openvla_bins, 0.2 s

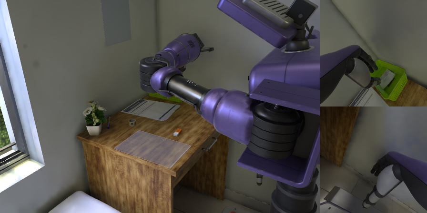R 571 359 1555, 3 91 41, 52 -36 78, 118, tips 16 -21 214, 37 123 219, 7 123 219, -22 124 213, -48 128 191. L 83 -202 1731, -13 74 66, 50 62 -60, 37, tips 25 -39 218, 37 -101 220, 7 -102 220, -22 -102 213, -49 -106 191. Camera 1445, -2 -91 -41

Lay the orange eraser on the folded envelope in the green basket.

128 128 128 128 128 128 179 128 128 128 128 128 128 128 128 128 128 128 128 128 128 128 125 135 93 120 130 124 57 128 128 128 128 128 128 128 128 128 128 128 128 128 128 128
